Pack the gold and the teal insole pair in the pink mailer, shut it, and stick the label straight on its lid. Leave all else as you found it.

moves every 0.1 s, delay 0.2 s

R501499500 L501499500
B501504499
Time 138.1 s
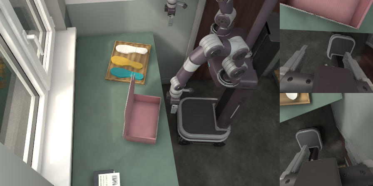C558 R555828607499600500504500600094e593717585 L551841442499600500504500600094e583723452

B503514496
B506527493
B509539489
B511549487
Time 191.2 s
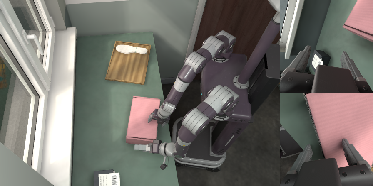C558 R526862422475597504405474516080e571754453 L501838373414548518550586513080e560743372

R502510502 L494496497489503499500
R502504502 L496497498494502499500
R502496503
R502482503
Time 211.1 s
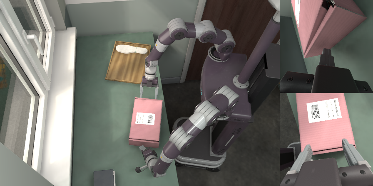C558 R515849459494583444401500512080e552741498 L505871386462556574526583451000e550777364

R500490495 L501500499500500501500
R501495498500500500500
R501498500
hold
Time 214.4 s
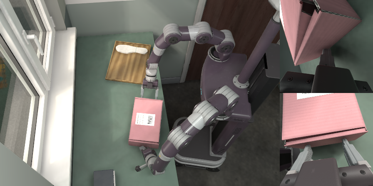C558 R517866466493580440401500513080e546756503 L505878388464562570528579445000e549780366

hold
R501499496500499500500
R500496495 L503500505502501500500
R500492494
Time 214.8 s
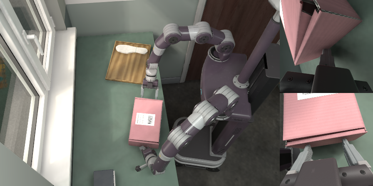C558 R517866466493580440401500513080e546756503 L505878388463561570528579445000e549780366

R501486493 L502500505
R500481491500500500500 L502499505502500501500
R499478489501500500500 L502499504503500501500
R500476487 L502499504503501501500
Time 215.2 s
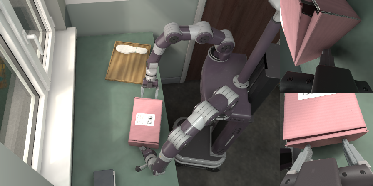C558 R517863465493580441401500512080e547753503 L505878388464561570528579446000e549780366

R500475486500499500500 L502499503503501501500
R499476486501499500500 L502498504503501501500
R500479486 L502498504503501501500
R500482486500499500500 L502498504503500501500
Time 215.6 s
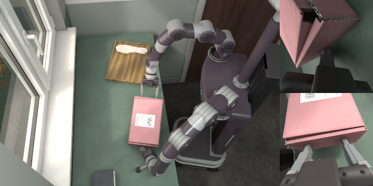C558 R516853461493581443401500513080e550744499 L505878387462559572526581448000e550782365

R500487489 L501497504503500500500
R501492492500500500500 L501497504
R501496494
hold
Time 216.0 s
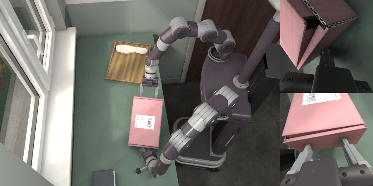C558 R515845457493582444401500512080e553737497 L505878387462557573526582449000e550783364

hold
hold
hold
R501496494500499500500 L502497505503501501500
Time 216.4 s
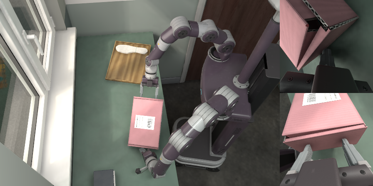C558 R515844456493583444401500513080e554736496 L505879386462557573526582449000e550784364

R500491491 L502497504
R500485486501500500500 L502497503503501501500
R500480481501500500500 L502497502504500501500
R499477477501500500500 L502496501504500501500
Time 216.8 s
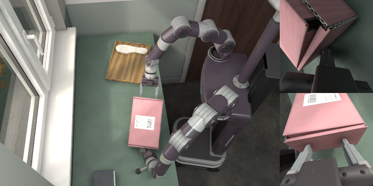C558 R515841455493583445401500512080e556734494 L505879386462556574525583450000e550785364

R498476474502500499500 L501496500504501501500
R498478474502500499500 L501496501504501501500
R499482476501500500500 L501496501504501501500
R500487481501500500500 L501495501
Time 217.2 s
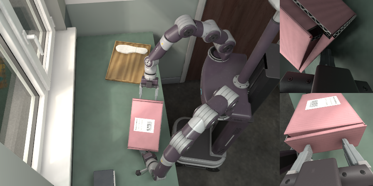C558 R514832447494584447401500512080e559729491 L505878385461553575524585452000e551787363

R500492486 L502496502503500501500
R501497491
hold
hold
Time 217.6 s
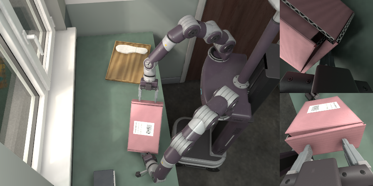C558 R513825439494585448401501512080e562726487 L505879383460551576523586454000e552789362

hold
R501500494501500500500 L501495503
R501496488 L501495502503501500500
R500492481501500500500 L501495500504501501500
